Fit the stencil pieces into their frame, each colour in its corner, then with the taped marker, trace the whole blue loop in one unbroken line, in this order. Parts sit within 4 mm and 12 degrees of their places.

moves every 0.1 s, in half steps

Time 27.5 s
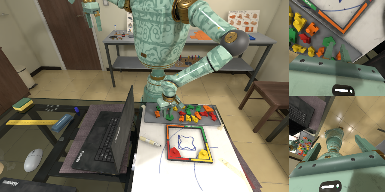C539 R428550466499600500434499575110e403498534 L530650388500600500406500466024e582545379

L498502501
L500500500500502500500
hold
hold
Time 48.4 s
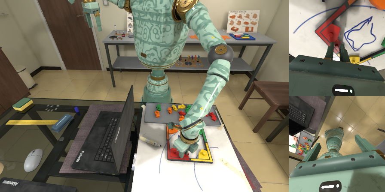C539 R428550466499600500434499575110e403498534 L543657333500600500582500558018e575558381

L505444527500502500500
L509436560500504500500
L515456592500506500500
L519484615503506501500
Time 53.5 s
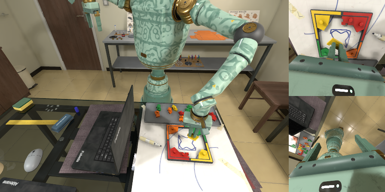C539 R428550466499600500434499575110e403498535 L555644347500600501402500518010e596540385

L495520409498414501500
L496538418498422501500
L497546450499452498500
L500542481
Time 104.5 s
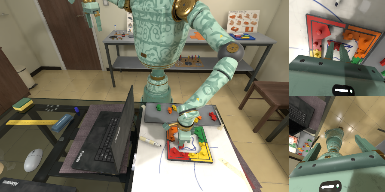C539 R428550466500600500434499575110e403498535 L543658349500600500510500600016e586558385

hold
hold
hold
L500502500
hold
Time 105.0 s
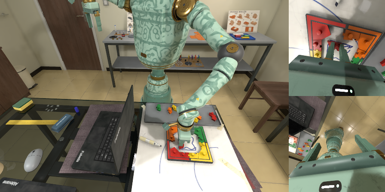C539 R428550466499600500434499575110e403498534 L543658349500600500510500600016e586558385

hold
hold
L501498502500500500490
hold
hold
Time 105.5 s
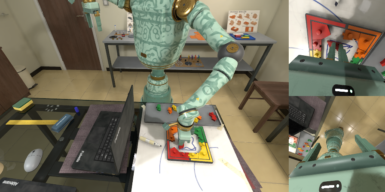C539 R428550466499600500434499575110e403498534 L543658349500600500510500600010e586558385

L500500500
L500490500
L500474500
L493464500
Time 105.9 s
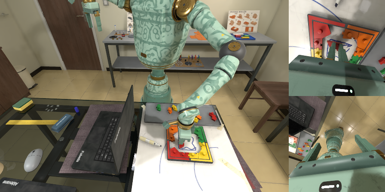C539 R428550466499600500434499575110e403498534 L543655349500600500510500600010e587556385

L479462501
L463472502
L449486501
L452504502
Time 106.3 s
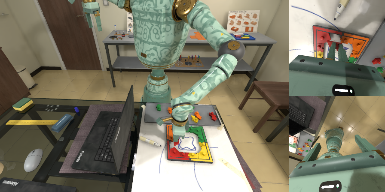C539 R428550466499600500434499575110e403498534 L534650349500600500510500600010e585556384

L469520500
L488522500
L497514499
hold
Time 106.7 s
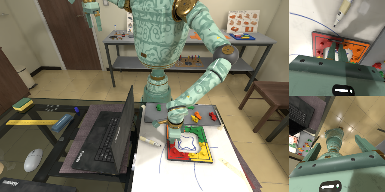C539 R428550466499600500434499575110e403498534 L532654349500600500510500600010e581560384

L501502502
hold
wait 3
L498502501
L498504501
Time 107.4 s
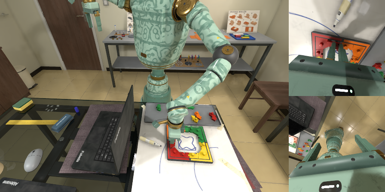C539 R428550466499600500434499575110e403498534 L532655349500600500510500600010e581560384

L499504503
L501504502
L501506502
L500506500
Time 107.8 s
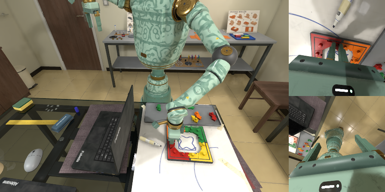C539 R428550466499600500434499575110e403498534 L531656349500600500510500600010e580561384

hold
hold
hold
L500502500
L500506500500498500500
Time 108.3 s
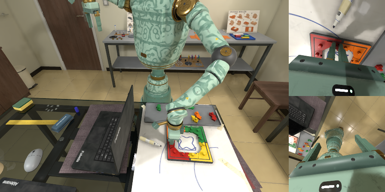C539 R428550466499600500434499575110e403498534 L531657349500600500510500600010e580561384

L500508500
L500506500
L499504503
L499504503
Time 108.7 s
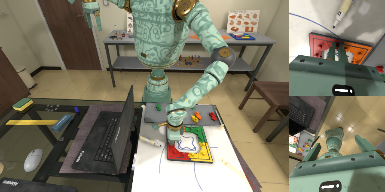C539 R428550466499600500434499575110e403498534 L531658349501600500509500600010e579562385

hold
hold
L500502500501500502510
L500502500501500502508
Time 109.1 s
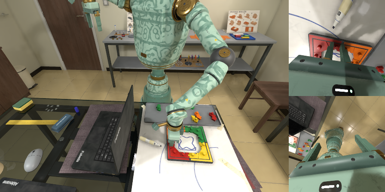C539 R428550466499600500434499575110e403498534 L531658349500600500509500600020e579562385

L500496500500500500500
L500480500
L507460503500500500505
L527440521
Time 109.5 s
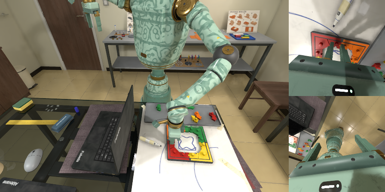C539 R428550466500600500434499575110e403498534 L532653350500600500509500600023e581560384

L553436540
L579458559500500500500
L597484574
L605498579500498500500
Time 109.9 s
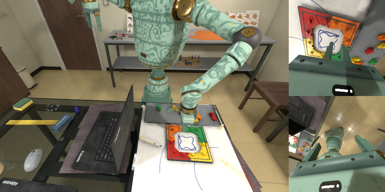C539 R428550466500600500434499575110e403498534 L549645363500600499509501600023e597544386

L605500579
L607500582
L604500581
L605502579
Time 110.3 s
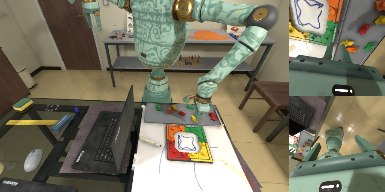C539 R428550466500600500434499575110e403498534 L571645380500600499508501600023e605528389

L605502579
L601504576e517468516
L591508571502498499500
L561518549
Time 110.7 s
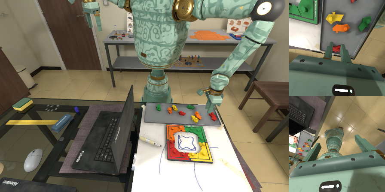C539 R428550466500600500434500575110e403498534 L591646396500600500507500600023e608521392

L533526527
L512520509
L505510504
hold
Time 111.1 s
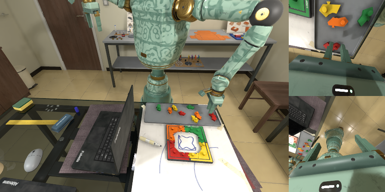C539 R428550466500600500434499575110e403498534 L594650398500600500507500600023e608524392

hold
hold
hold
hold
L518508498
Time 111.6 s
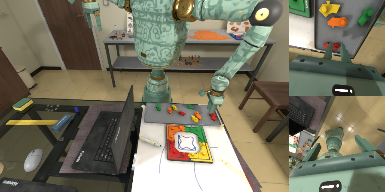C539 R428550466499600500434499575110e403498534 L594650398500600500507500600023e608524392

L531518497500502500500
L527524498
L514524500
L506520501
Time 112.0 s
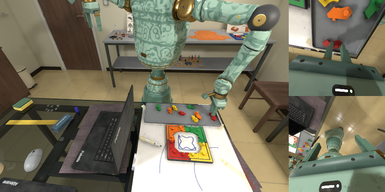C539 R428550466499600500434499575110e403498534 L599655397500600500508500600023e608528392

L503512501500500500483
L500506500
hold
hold
L500498500
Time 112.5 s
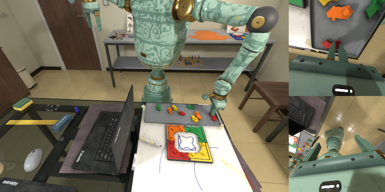C539 R428550466499600500434499575110e403498534 L599656397500600500508500600011e607530392

L500480500
L497458495500502500500
L478440476500518500500
L455436450500540500500
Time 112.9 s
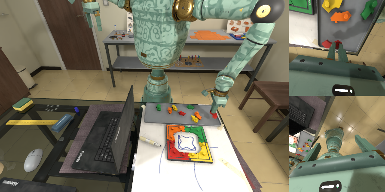C539 R428550466499600500434499575110e403498534 L596647394500600500517500599011e608522392

L438460430500558500500
L425486417500570500500
L421498415500578500500
L420498413500582500500
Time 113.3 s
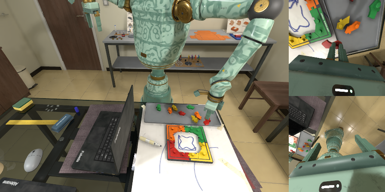C539 R428550466499600500434499575110e403498534 L581644376501600500564499576011e603520388

L418496409498588501500
L416498406498594501500
L414498403500594500500
L411498402500592500500
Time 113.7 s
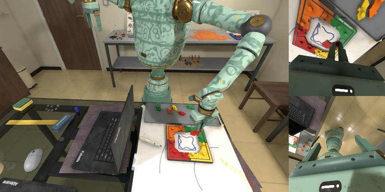C539 R428550466499600500434499575110e403498535 L563644356500600501598499519011e603535389

L417510408498584501500
L424528415497572502500
L442542437497552499500
L471546468496526498500
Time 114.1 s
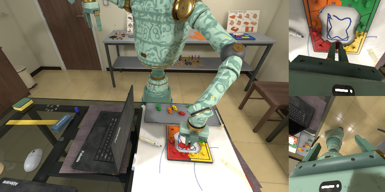C539 R428550466499600500434499575110e403498535 L549650340500600502596501474011e591560389

L492536491
L500520500
L500508500
hold
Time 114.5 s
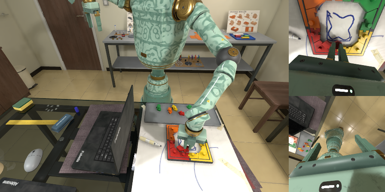C539 R428550466499600500434499575110e403498535 L549654340500600500596500472011e588564390

hold
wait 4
L503500501
L503502501
hold
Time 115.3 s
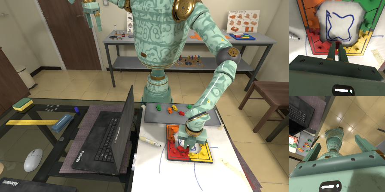C539 R428550466499600500434499575110e403498534 L549655340500600500596499473011e588564390

L498504501
L498506501
L500504500
hold
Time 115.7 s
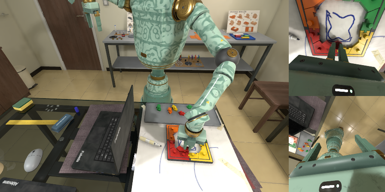C539 R428550466499600500434499575110e403498534 L549656340500600500596499473011e587565390

hold
L501502502500496500500
L501506502500494500500
L500508500
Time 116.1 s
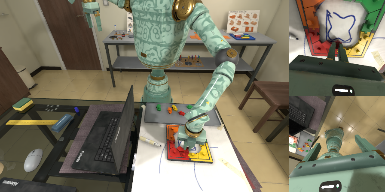C539 R428550466499600500434499575110e403498534 L549657340500600500597500475011e587566390

L500506500
L500504500
L501504502
hold
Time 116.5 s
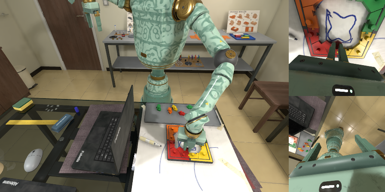C539 R428550466499600500434499575110e403498534 L549658340500600500597499475011e586566390

hold
L500500500
hold
L498500501500500500510
L498500501500500500508
hold
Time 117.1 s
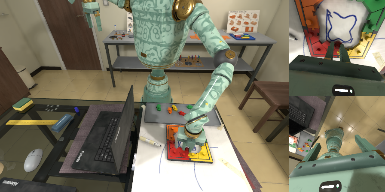C539 R428550466499600500434499575110e403498534 L549658340500600500597499475019e586567390

hold
L501496502
L501478502
L504456507500498500505
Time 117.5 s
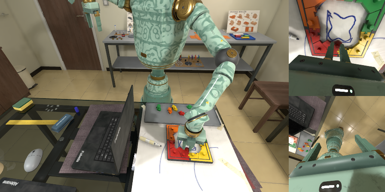C539 R428550466499600500434499575110e403498534 L549655340501600500597499475019e587566390

L519442535500488500500
L534442571501476502500
L546462601501468502500
L552488618500462500500
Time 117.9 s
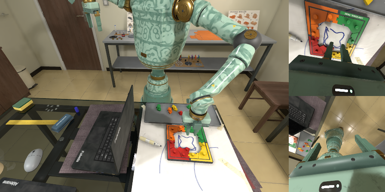C539 R429550466499600500434499575110e403498534 L556645356500600499600500493024e601548390

L554500626502460499500
L554502626503460501500
L555504623503464501500
L552508618503470501500
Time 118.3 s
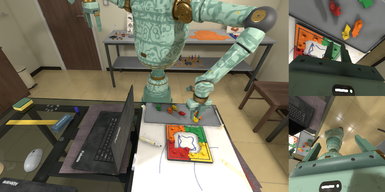C539 R428550466499600500434499575110e403498534 L567646382500600499598500521024e603529388

L533518581503482501500
L517526543
L509520518
L505510509
